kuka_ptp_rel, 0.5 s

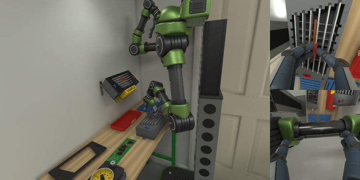R joints 2 80 130 1 111 -1, 253 -229 1513, 0 0 -100, 100 0 0, 126, tips 0 -75 146, 12 74 147, -12 74 147. L joints -54 -23 134 -24 -87 -136, 257 35 946, -12 1 -99, 99 -11 -12, 4, tips 0 10 145, 12 -11 146, -12 -11 146. Torso joints 708. Base. Camera -54 969 1471, 40 -86 -31, -92 -40 -7

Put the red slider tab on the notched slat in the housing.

L: GRIP(10.6)
L: SET_thumb({thumb_x 0.0, thumb_y 12.6, thumb_z 4.1})
L: SET_index({index_x 0.0, index_y -9.7, index_z 2.2})
L: SET_middle({middle_x 0.0, middle_y -11.5, middle_z 3.2})
